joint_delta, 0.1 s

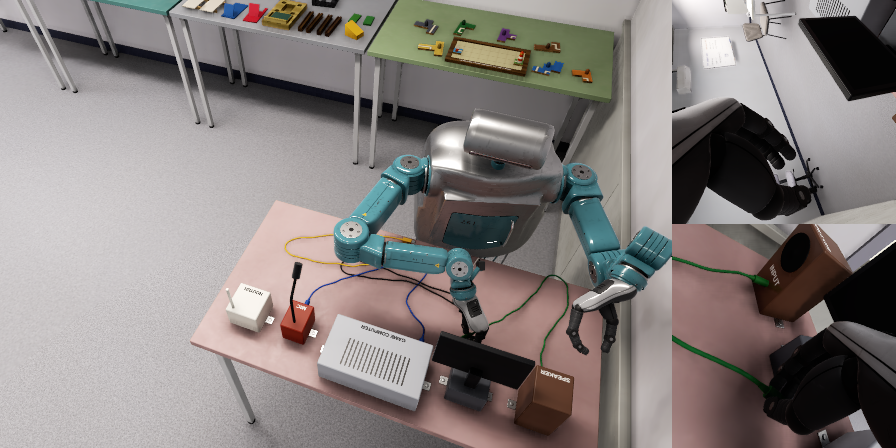R joints 107 35 -89 119 59 -73 59, 525 -64 77, 3 -5 -100, 87 49 0, 8, tips 16 37 123, 21 60 124, 4 60 124. L joints 101 5 -15 76 45 -97 -65, 686 110 373, 76 7 -65, -9 100 0, 30, tips 15 -24 124, 21 -69 126, 4 -69 125. Torso joints 164. Base. Camera 1155 -357 1286, -63 -6 -77, -8 100 -1

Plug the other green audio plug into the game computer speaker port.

R506532512492549542398492t501512496i500490496m499496498 L500500500500500500500499t500500500m500501500 B500500500
